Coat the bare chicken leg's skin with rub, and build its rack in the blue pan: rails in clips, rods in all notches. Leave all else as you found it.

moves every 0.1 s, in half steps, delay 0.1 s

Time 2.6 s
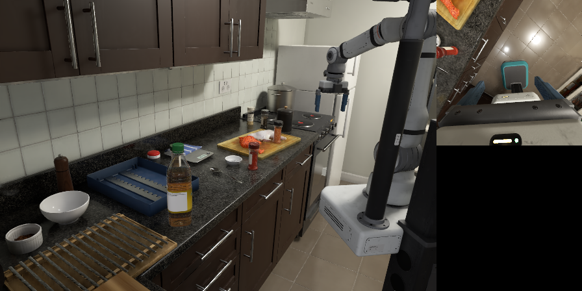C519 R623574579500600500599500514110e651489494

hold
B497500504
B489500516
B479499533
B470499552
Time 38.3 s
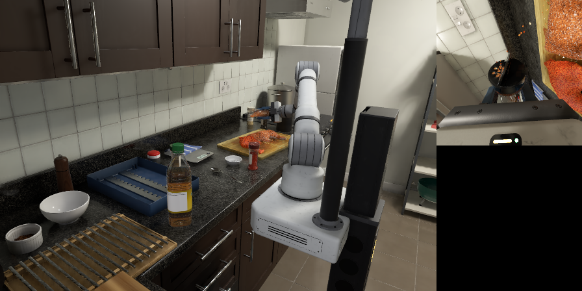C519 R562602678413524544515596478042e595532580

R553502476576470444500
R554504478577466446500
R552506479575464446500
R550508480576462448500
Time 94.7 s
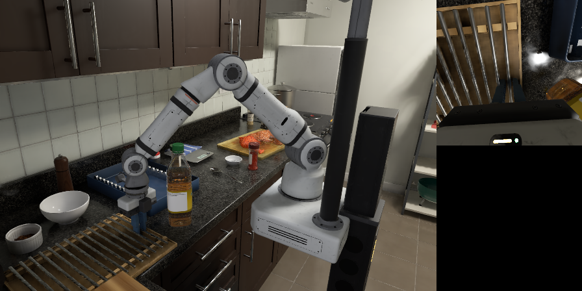C519 R440644455500600500558500581015e506522476

R500500500500500500485
R500500500
hold
hold
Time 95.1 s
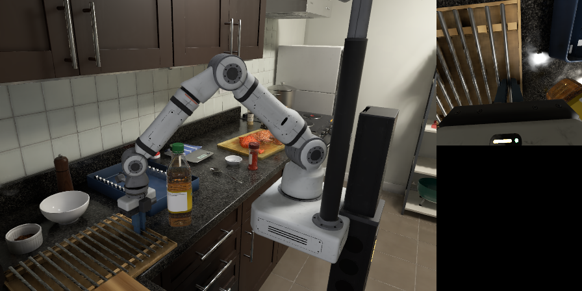C519 R440644455500600500558500581008e506522476

hold
hold
hold
hold
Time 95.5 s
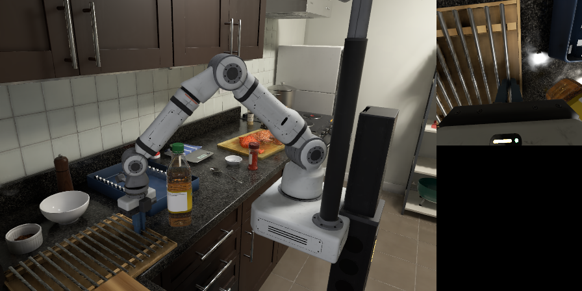C519 R440644455500600500558500581007e506522476

hold
hold
hold
hold
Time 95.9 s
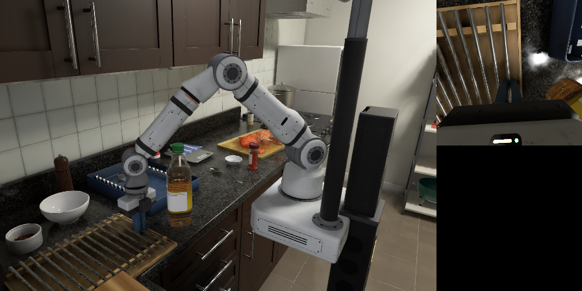C519 R440644455500600500558500581007e506522476

hold
hold
hold
hold
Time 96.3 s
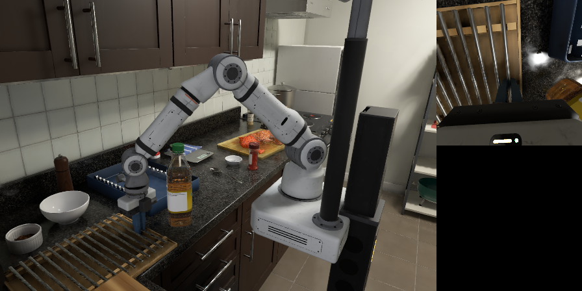C519 R440644455500600500558500581007e506522476

hold
hold
hold
R499460503500502500500
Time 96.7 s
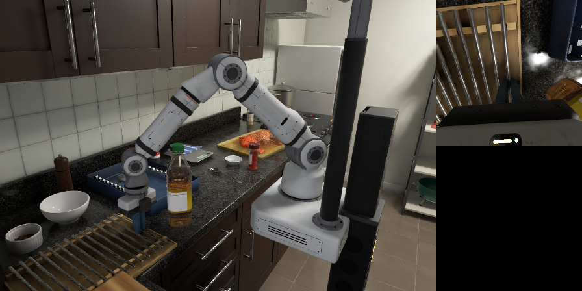C519 R440644455500600500558500581007e506522476

R494426513500506500500
R473432553502524499500
R448462594504542499500
R433486618506552498500
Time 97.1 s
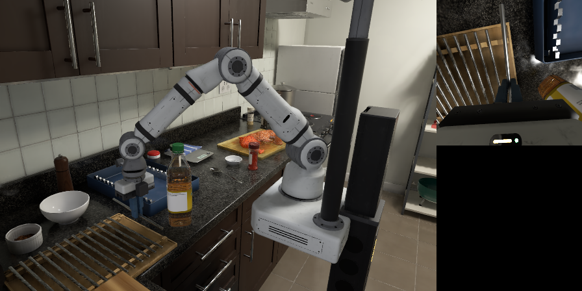C519 R436633462500600501568499573007e509518479

R435492624506554498500
R439494623506554500500
R437494623507554502500
R439494625505554503500
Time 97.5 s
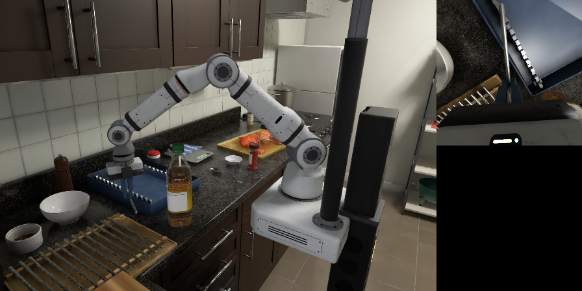C519 R422631488502600504591496541007e501523491

R444490625505554503500
R446488627504554507500
R444490625503554510500
R442490626502554512500
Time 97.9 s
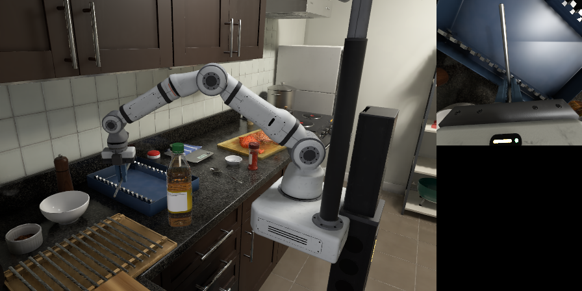C519 R410629515501600506600499501007e495531503

R442490626502556514500
R443490623502556518500
R444492621502554520500
R452492604500546519500
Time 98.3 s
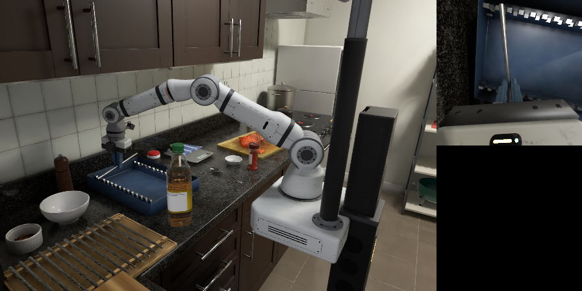C519 R396627545492599509589511456007e489545519

R464494577499536515500
R479496540501520510500
hold
R499498498
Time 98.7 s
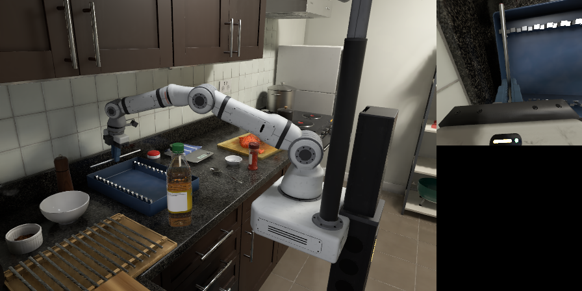C519 R391627556486598510579517442007e487551524

hold
hold
hold
hold
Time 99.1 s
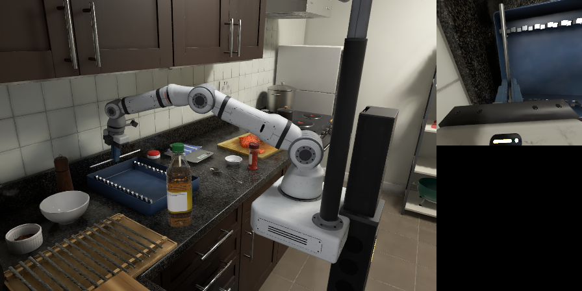C519 R391627556486598511580518442007e487551524

hold
hold
hold
hold
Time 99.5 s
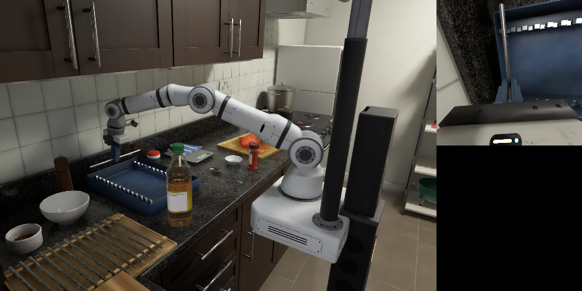C519 R391627556486598511580517442007e487551524

hold
hold
hold
hold
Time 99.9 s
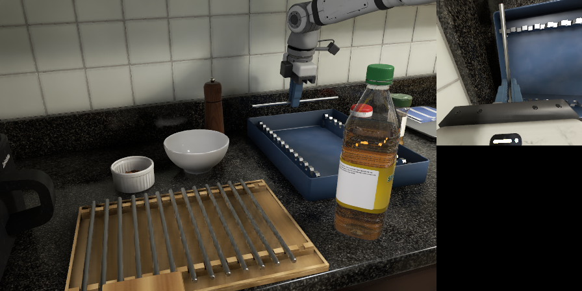C522 R550573498496598517524517404007e602498412

hold
hold
hold
hold
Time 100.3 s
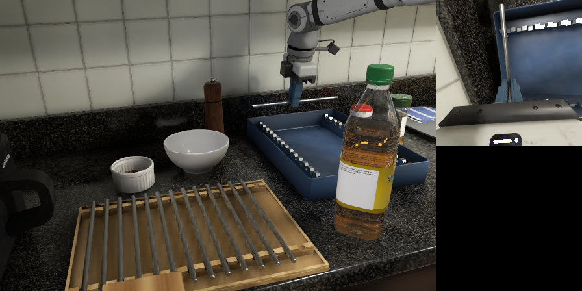C522 R550573498496598517524517404007e602498412

hold
hold
hold
hold
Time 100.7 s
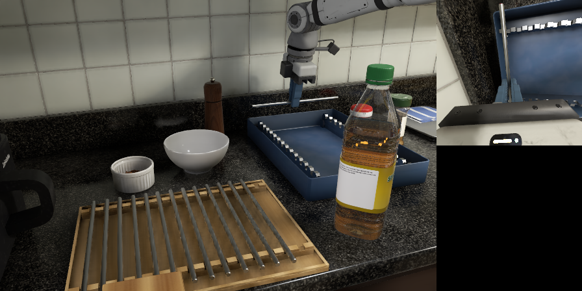C522 R550573498496598517524517404007e602498412

hold
hold
hold
hold
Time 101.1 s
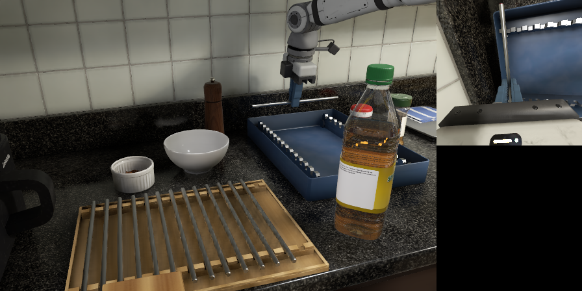C522 R550573498496598517524517404007e602498412

hold
hold
hold
hold
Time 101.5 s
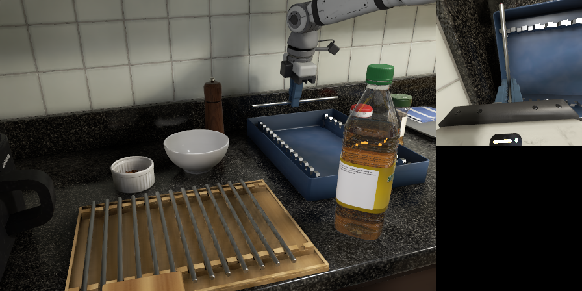C522 R550573498496598517524517404007e602498412

hold
hold
hold
hold
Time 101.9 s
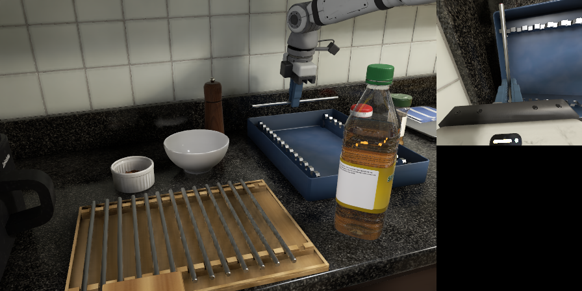C522 R550573498496598517524517404007e602498412

hold
hold
hold
hold
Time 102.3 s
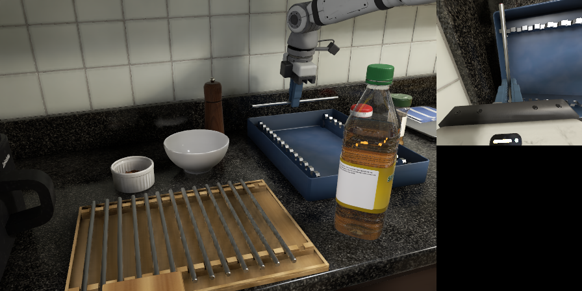C522 R550573498496598517524517404007e602498412

hold
hold
hold
hold
